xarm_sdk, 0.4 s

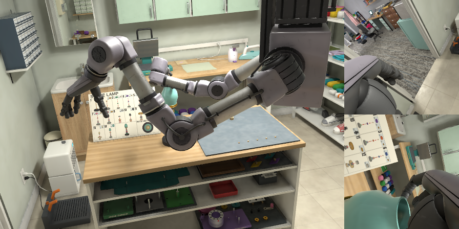R 628 -360 349, -36 -45 -82, 70 -71 8, 32, tips 15 14 112, 24 78 113, 5 45 62, -12 43 55, -28 40 51. L 593 425 535, 0 0 -100, -100 0 0, 96, tips 15 12 123, 26 -105 124, 5 -106 125, -16 -106 122, -40 -102 103. Base. Camera 27 1156 901, 34 -85 -41, -94 -34 -8
right.set_servo_cartesian([628.4, -360.3, 348.9, 174.2, 34.6, 41.2])
right.set_gripper_position(285)
right.move_thumb(14.9, 14.3, 111.7)
right.move_index(23.7, 78.2, 112.9)
right.move_middle(5.0, 44.7, 62.3)
right.move_ring(-11.8, 43.0, 55.2)
right.move_little(-27.7, 39.7, 50.8)
left.set_servo_cartesian([592.5, 424.5, 535.1, 180.0, 0.0, -90.0])
left.set_gripper_position(850)
left.move_thumb(15.0, 12.0, 123.1)
left.move_index(25.9, -105.4, 124.4)
left.move_middle(5.0, -106.2, 125.3)
left.move_ring(-16.1, -106.4, 121.7)
left.move_little(-39.7, -102.0, 103.2)
base.move(0.0, 0.0, 0.0)

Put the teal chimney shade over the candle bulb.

right.set_servo_cartesian([629.4, -360.3, 344.4, 174.2, 34.5, 41.2])
right.set_gripper_position(161)
right.move_thumb(15.4, 15.3, 112.2)
right.move_index(23.7, 77.3, 113.4)
right.move_middle(5.0, 44.8, 62.2)
right.move_ring(-11.6, 42.2, 55.8)
right.move_little(-27.5, 39.8, 50.7)
left.set_servo_cartesian([592.6, 424.5, 534.9, 180.0, 0.0, -90.0])
base.move(0.0, -0.1, 0.0)
